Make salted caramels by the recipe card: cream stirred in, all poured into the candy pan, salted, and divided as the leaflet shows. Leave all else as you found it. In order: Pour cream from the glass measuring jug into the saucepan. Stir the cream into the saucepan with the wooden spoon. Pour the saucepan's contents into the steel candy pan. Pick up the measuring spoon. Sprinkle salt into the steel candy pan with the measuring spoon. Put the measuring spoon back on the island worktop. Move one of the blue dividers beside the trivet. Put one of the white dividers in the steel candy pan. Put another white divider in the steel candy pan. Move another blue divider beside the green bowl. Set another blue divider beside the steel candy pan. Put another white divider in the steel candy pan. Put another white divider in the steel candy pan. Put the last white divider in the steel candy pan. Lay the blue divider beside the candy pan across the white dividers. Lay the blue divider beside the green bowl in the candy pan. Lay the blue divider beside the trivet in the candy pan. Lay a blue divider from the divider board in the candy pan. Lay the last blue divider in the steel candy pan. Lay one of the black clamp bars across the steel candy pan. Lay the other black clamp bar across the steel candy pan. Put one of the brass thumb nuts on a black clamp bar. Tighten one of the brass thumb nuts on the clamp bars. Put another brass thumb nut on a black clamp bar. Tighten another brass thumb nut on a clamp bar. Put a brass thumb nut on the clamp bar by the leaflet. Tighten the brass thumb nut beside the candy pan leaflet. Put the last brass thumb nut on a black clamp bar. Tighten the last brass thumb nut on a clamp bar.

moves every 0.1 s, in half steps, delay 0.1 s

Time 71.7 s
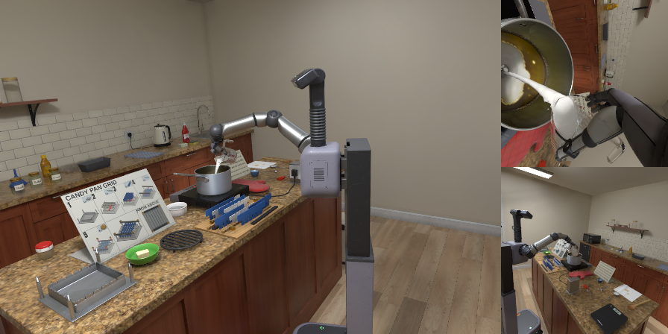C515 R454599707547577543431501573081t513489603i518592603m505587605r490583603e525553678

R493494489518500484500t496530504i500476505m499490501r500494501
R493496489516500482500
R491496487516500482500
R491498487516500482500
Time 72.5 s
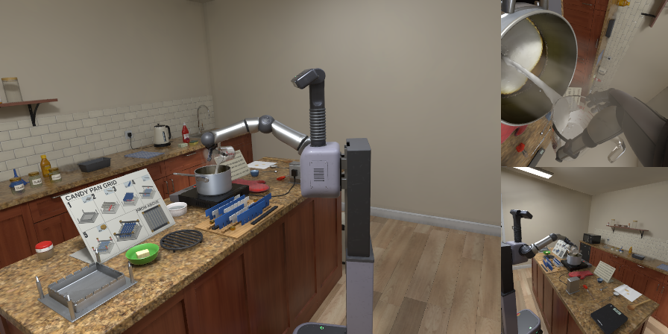C515 R451598704561556556432501573081t512489603i518592603m504587606r490583603e515557667

R493500489516500482500
R493500489516500482500
R495500489514500483500t498530504
R495500489513500487500
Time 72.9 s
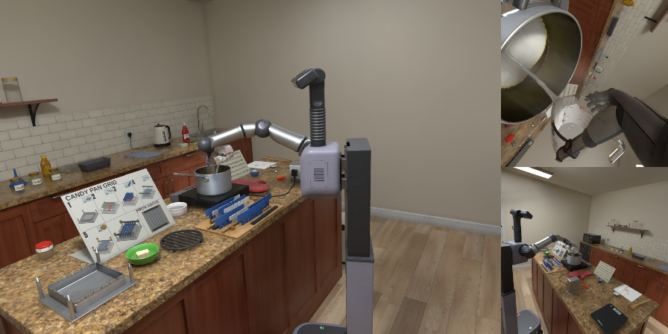C515 R449599703566544561432501573081t512489603i518592603m504587606r490583603e511561662

R497498492511500491500
R499498494507500493500
hold
hold
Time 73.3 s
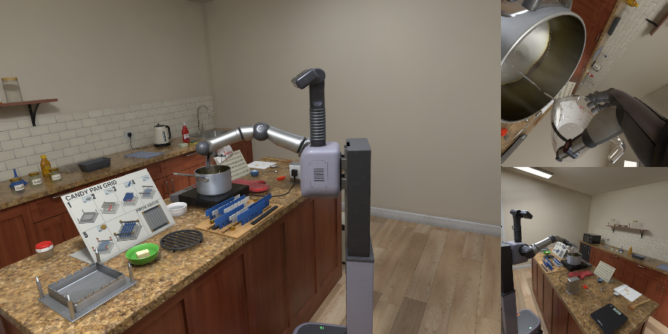C515 R449599702569536563432501573081t512489603i519592603m504587606r490583603e508564659

hold
hold
hold
hold
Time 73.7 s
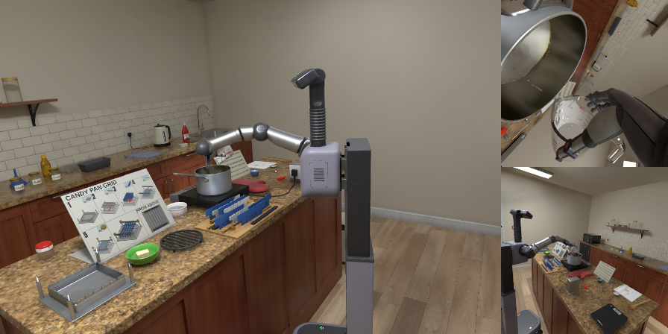C515 R449599702569536563432502573081t512489603i519592603m504587606r490583603e508565659

hold
hold
hold
hold
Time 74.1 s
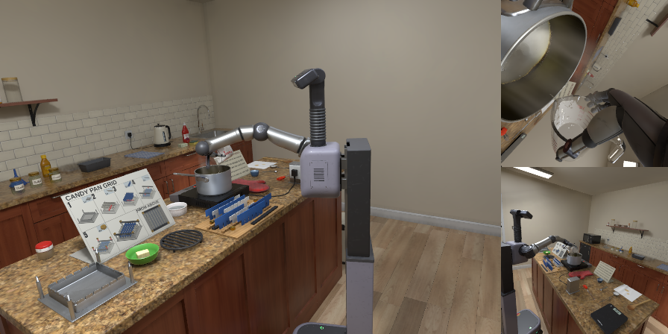C515 R449599702569536563432502573081t512489603i519592603m504587606r490583603e508565659

hold
hold
Rt499530504
hold
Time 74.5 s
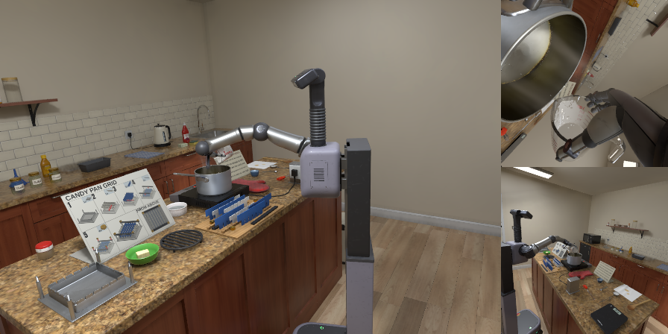C515 R449599703569536563432502573081t512489603i519592603m504587606r490583603e508565659

hold
hold
hold
hold
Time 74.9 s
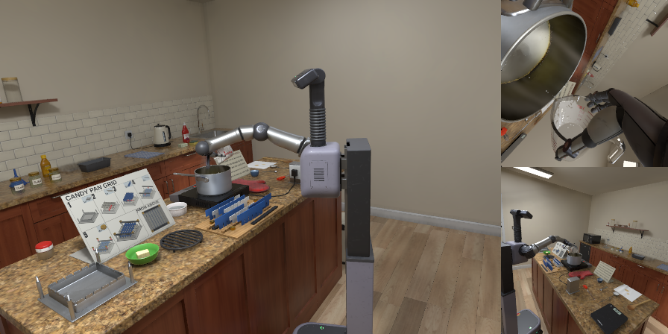C515 R449599703569536563432502573081t513489603i518592603m504587606r490583603e508565659

hold
hold
hold
hold
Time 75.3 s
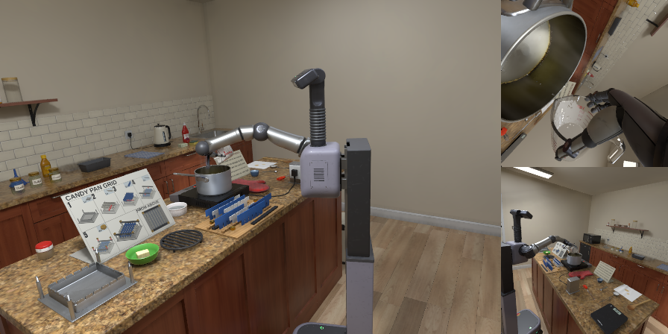C515 R449599703569536563432502573081t513489603i518592603m504587606r490583603e508565659

hold
hold
hold
hold
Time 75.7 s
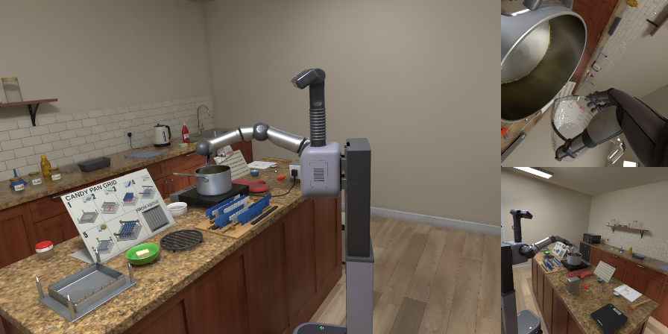C515 R449599703569536563432502573081t513489603i518592603m504587606r490583603e508565659

hold
hold
Rt497530504
hold
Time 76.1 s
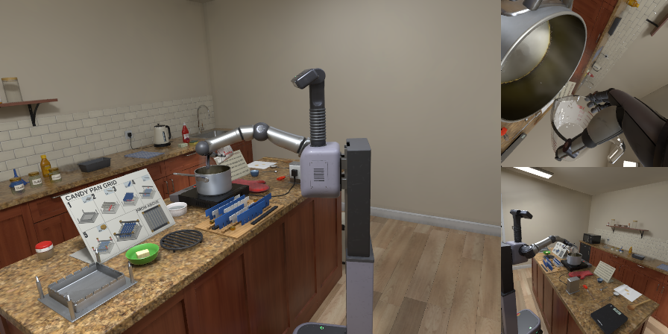C515 R449599703569536563432502573081t513489603i518592603m504587606r490583603e508565659

hold
hold
hold
hold
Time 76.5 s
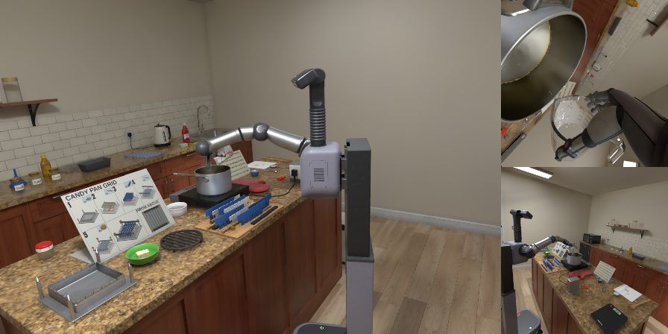C515 R449599703569536563432502573081t513489603i518592603m504587606r490583603e508565659

hold
hold
hold
hold
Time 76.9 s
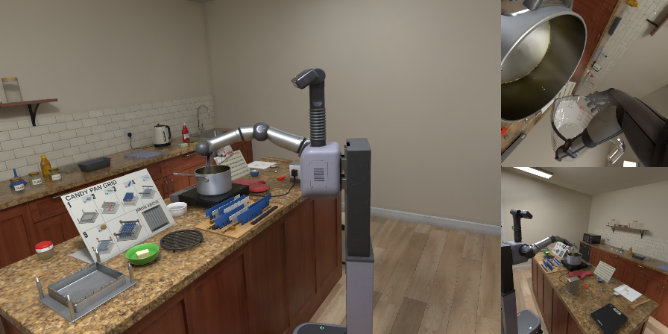C515 R449599703569536563432502573081t513489603i518592603m504587606r490583603e508565659

hold
hold
Rt496530504i499475505
hold
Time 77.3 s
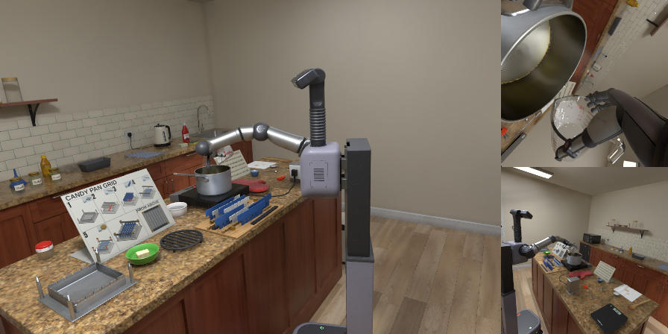C515 R449599703569536563432502573081t513489603i518592603m504587606r490583603e508565659

hold
hold
hold
hold
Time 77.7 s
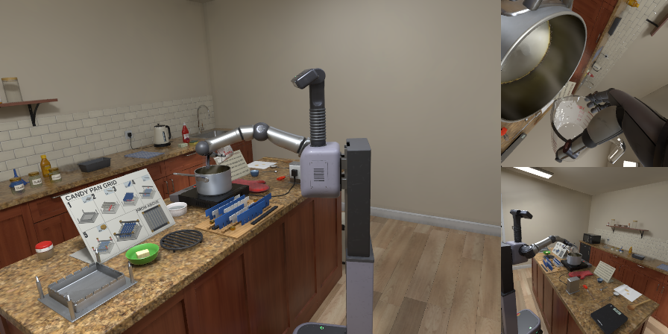C515 R449599703569536563432502573081t512488603i519591603m504587606r490583604e508565659

hold
hold
hold
hold
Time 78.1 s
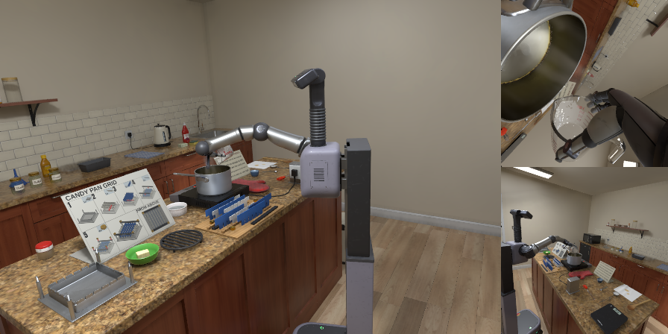C515 R449599703569536563432502573081t512488603i519591603m504587606r490583604e508565659

R512494503486500517500
R521492512470500535500e546452555
R528488519457500548500e568442578
R532488521454500551500
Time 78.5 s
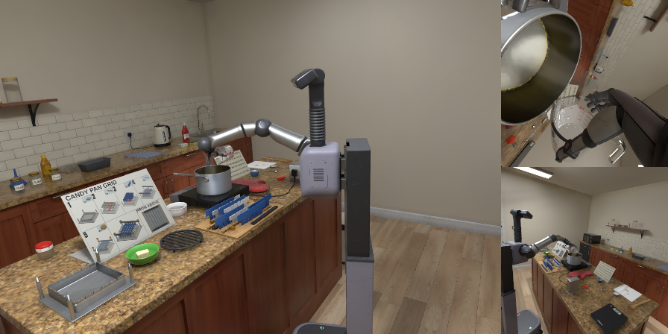C515 R450599704563551558432501573081t512488603i519591603m504587606r490583604e511561663

R528486521454500551500
R526484519454500551500
R526482519454500551500
R528482519454500551500
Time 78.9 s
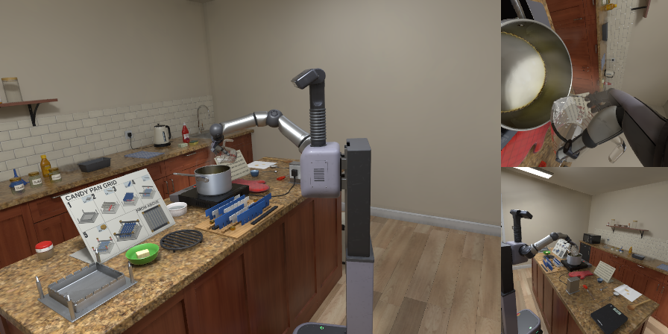C515 R454598708541583538431500573081t512488603i519591603m504587606r490583604e526552678

R528480519455500549500e596512581
R526480517455500549500e594526576
R524480517455500549500
R523480514455500549500t499531504i499477504m499491500r500495501
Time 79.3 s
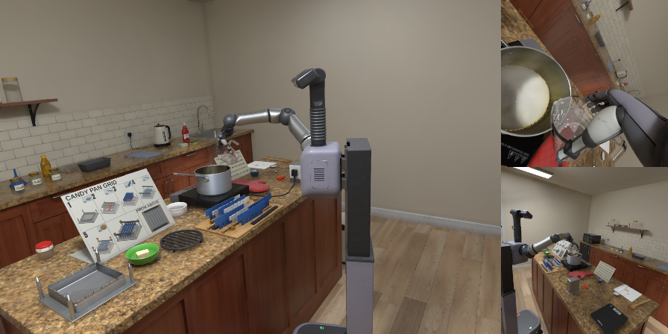C515 R458596711512599512431500573081t511488603i519591604m504587606r490583604e543553692

R521480512455500549500
R517484510454500551500
R515488508454500551500
R511492507454500551500
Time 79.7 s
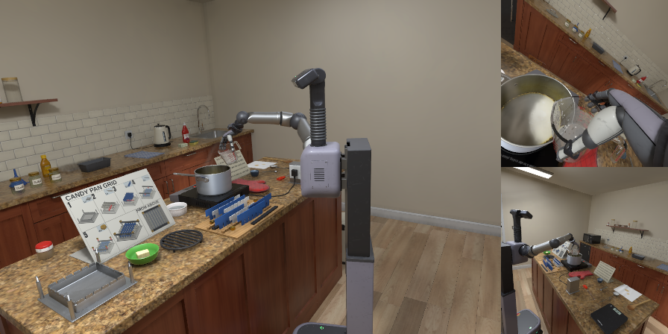C515 R460593713480596483432499573081t511489603i518590604m503587606r490583604e559561702

R510496505455500549500t501531504
R508492505457500550500
R507478509461500544500
R506462519468500537500
